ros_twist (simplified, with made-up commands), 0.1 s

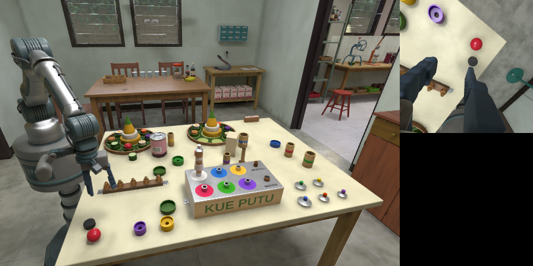R 445 460 165, 4 -6 -100, 51 -85 8, 59. Base. Camera 1012 854 694, -89 -2 -45, -3 100 1

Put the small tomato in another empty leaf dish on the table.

twist: {linear: {x: -0.005, y: -0.001, z: 0.003}, angular: {x: 0.00, y: 0.00, z: 0.00}}
gripper: {position: 0.059}
cmd_vel: {linear: {x: 0.088, y: 0.089}, angular: {z: 0.00}}
